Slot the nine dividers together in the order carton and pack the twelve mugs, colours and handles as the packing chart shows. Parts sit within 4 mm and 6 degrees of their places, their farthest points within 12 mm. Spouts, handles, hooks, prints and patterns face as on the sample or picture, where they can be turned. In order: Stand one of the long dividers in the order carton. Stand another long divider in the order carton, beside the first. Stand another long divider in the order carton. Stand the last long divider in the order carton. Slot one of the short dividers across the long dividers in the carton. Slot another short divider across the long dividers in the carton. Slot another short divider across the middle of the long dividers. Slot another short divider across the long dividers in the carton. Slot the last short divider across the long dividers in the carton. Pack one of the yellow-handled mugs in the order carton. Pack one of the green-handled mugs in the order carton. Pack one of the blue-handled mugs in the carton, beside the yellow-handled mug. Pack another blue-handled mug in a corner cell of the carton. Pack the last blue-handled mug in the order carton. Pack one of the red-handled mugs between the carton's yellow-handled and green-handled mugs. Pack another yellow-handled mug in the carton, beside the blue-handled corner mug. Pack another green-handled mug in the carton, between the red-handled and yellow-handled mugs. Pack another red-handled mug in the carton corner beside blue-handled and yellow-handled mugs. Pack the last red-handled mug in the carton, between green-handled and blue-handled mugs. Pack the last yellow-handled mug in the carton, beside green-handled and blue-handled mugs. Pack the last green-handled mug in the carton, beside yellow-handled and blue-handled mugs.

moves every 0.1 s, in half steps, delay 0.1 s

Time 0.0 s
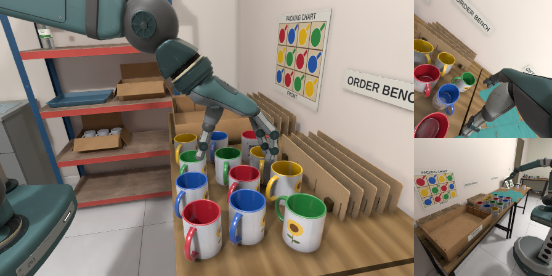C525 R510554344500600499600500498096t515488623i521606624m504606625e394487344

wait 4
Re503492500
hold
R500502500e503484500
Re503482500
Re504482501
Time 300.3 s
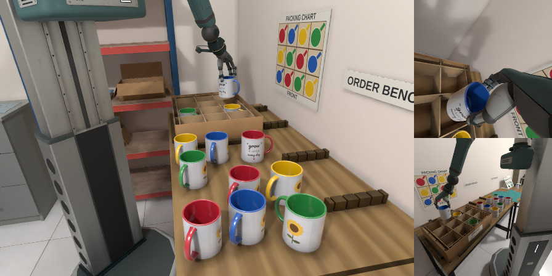C525 R521561556508599494560500580072t515504625i521592626m504590625e469434500

R500524497
R500530497
R500530500
R498546499
R498562499
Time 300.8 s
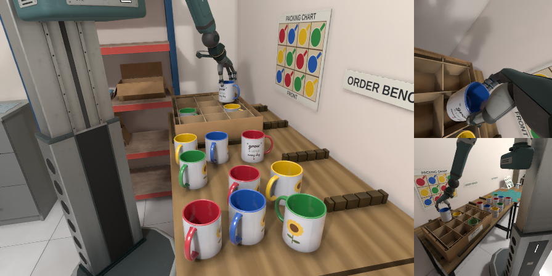C525 R522569556508599494560500580072t515504625i521592626m504590625e469443500

R498570499
R498566499
R498556499
R498542499
R500526500
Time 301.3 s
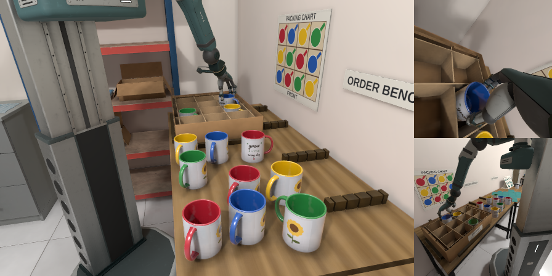C525 R521585556508599493560500580072t515504625i521592626m504590625e469458500

R500516500
hold
Rt501539494i499472498m502486498
hold
R500498500
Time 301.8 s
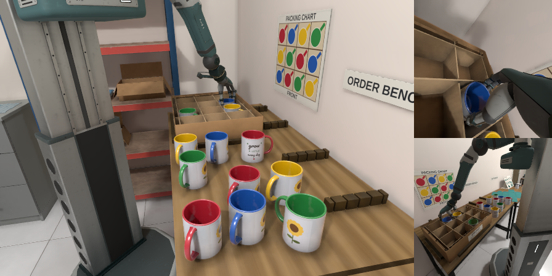C525 R521590556508599494560500580072t515504625i521592626m504590625e468463499

R500500500t501530497i498479500m501489499
Rt500510500i499493500m500496500
Rt500499500i500501500m500501500
Rt500497500i500503500m500503500
Rt500497500i500505500m500505500
hold
Rt500498500i500501500m500504500
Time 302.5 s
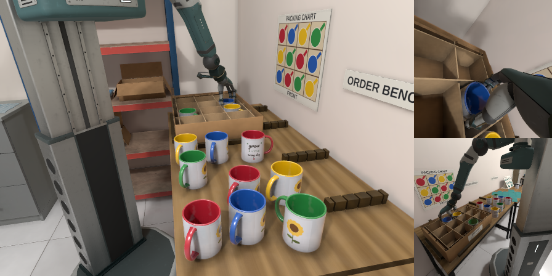C525 R521590556509599494560500580081t515500625i521597626m505594625e468464499

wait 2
Rt501499500
hold
Rt500499500
Rt500499500
R498496499
R498484499
R501466498t500497500i500503500m500503500
R502446494500502500500
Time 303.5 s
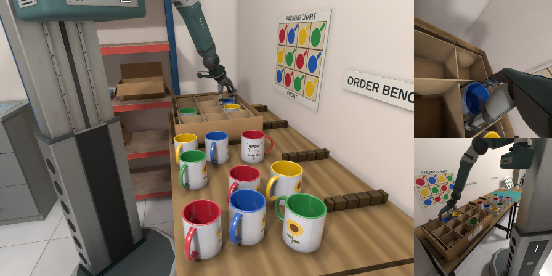C525 R521589556509599494560500580085t515496625i521597626m505597625e469462500

R504434485502504501500
R510454460502512504500
R516482432504518505500
R519498410505524504500
R520502395506528505500
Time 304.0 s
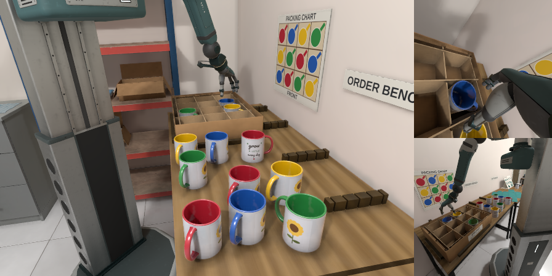C525 R524577545506600495568499573091t515493625i521600626m505600625e474446495

R517502390506530505500
R511502391506530505500
R505502392506528505500
R503504392506528505500
R499504394508530503500
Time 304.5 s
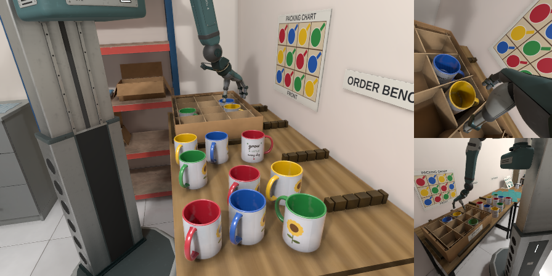C525 R527577519501600501584498554091t515493625i521600626m505600625e481441485

R493502395508530503500
R489502397508528503500
R485504399508528503500
R481504401508530503500
R479502405508530503500
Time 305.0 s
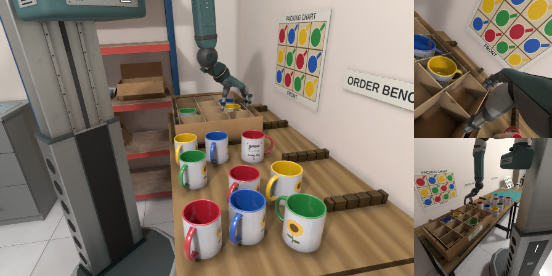C525 R524578489500600509597498525091t515493625i521600626m505600625e489439469

R473502408506530502500
R469502410507530500500
R464504414507530500500
R460504416507530500500
R458504419507530500500
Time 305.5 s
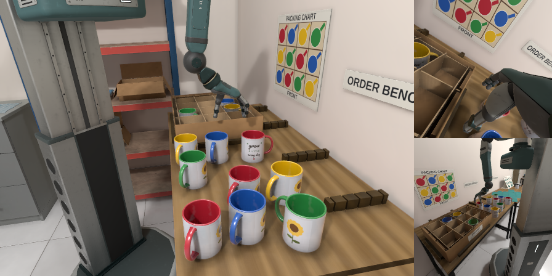C525 R517579468502599516600498500091t515493625i521600626m505600625e492440457

R456504425507530500500
R457502433507528500500
R461502441506524502500
R473502460504516501500
R485502479501508498500
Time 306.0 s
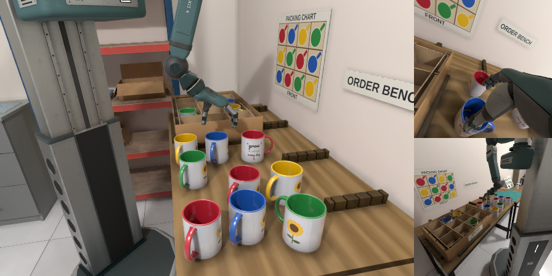C525 R506579450506597523596500473091t515493625i521600626m505600625e494443442

R494502491500502500500
hold
hold
hold
R500518500
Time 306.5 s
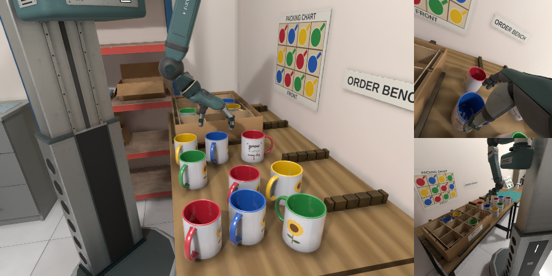C525 R504580447507597523595500470091t515493625i521600626m505600625e494444440

R500536500
R498542499
R498538499
R500530500
R500522500
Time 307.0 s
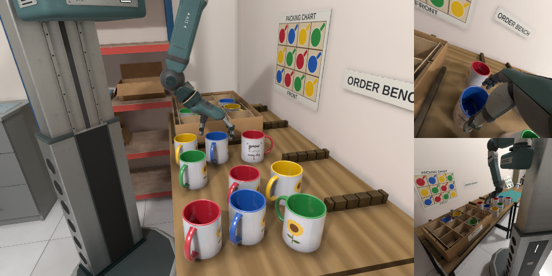C525 R504589447507597523595500470091t515493625i521600626m505600625e494454440

hold
hold
Rt500505500i500495500m500494500
Rt500511500i500489500m500488500
Rt500511500i500489500m500488500
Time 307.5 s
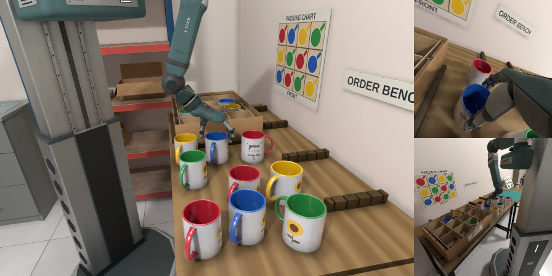C525 R504591447507597523595500470081t515498625i521594626m505594625e494455440

Rt500510500i500490500m500495500
Rt500505501i500497501
Rt501522500i499488500m500494499
Rt502537497i499478499m500489498
R500500500t502542495i499474498m500487498
Rt503542494i499473498m500486498
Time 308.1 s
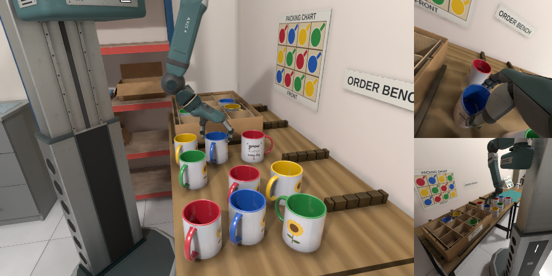C525 R504591447507597523595500470073t515502625i521591626m504590625e494455440

hold
hold
R500494500t502541494
R500482500
R500456500
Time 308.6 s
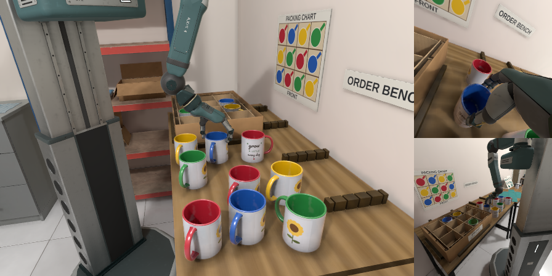C525 R504591447507597523595500470072t515503625i521591626m504589625e494455440

R500432500
R498412499
R498404499
R500410500
R500424503
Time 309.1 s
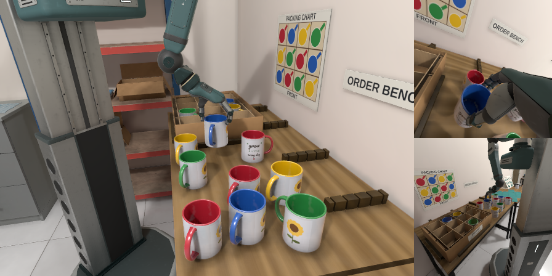C525 R504572447507597523595500470072t515503625i521591626m504589625e494436440

R502450514500496500500
R503474530500492500500
R504490555500484500500
R502496581500476500500
R497496598500472500500
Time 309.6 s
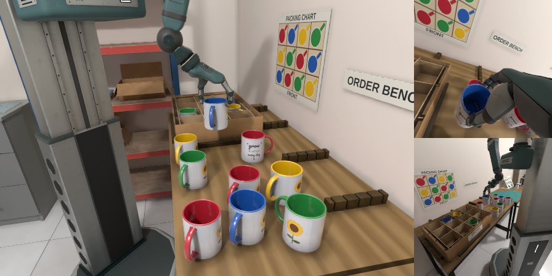C525 R504560453505597523597500476072t515503625i521591626m504589625e491424445

R491496606500470500500
R486496609500470500500
R479496609500470500500
R472496609500470500500
R467496605500470500500
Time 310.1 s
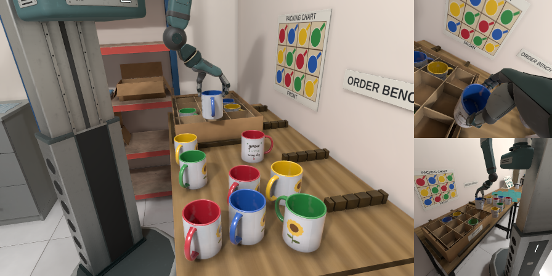C525 R501560483498597523600500507072t515503625i521591626m504589625e484422472

R463496597501472498500
R464496583503476500500
R472496554502484501500
R484496528500492500500
R493498512
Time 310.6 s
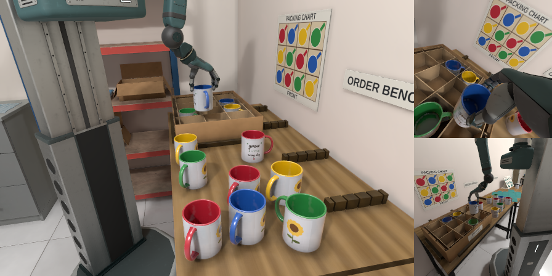C525 R492559504493597523596500528072t515503625i521591626m504589625e476421485

hold
hold
R498498499500500500500t501541494
B501500502
B505500511
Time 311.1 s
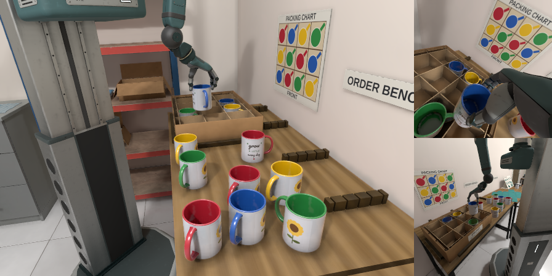C525 R492559505493597523596500529072t515503625i521591626m504589625e476421485

B512500527
R499498502 B519501541
B524501547
B525501548
B523500545
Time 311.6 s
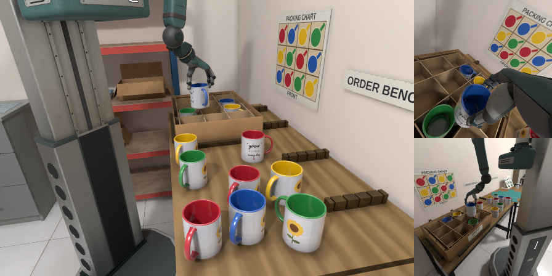C525 R489559513490597522591500542072t514503625i521591626m504589625e476421492

B519500537
B512500523
B505499508
R500496497
hold
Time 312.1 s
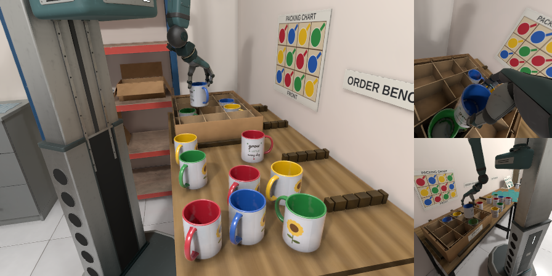C525 R489560519487597520585500553072t514503625i521591626m504589625e478421496

R500498500
hold
hold
Rt504540494
hold
